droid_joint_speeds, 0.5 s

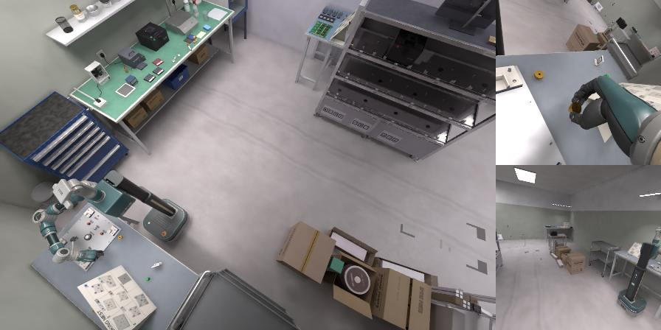R joints 77 28 -85 104 108 -67 -53, 396 76 967, 0 1 -100, -54 84 1, 19, tips 15 28 124, 24 60 126, 7 64 125, -10 43 56, -22 42 51. Torso joints 723. Base. Camera -134 1008 2585, -36 -21 -91, -52 85 1

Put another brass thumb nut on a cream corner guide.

[0.03, -0.16, 0.09, -0.93, 0.23, -0.56, -0.95, 0.96, 0.000, 0.000, 0.000, 0.000, 0.000, 0.000, 0.000, 0.000, 0.000, 0.000, 0.000, 0.000, 0.000, 0.000, 0.000, 0.001, 0.000, 0.000, 0.000]
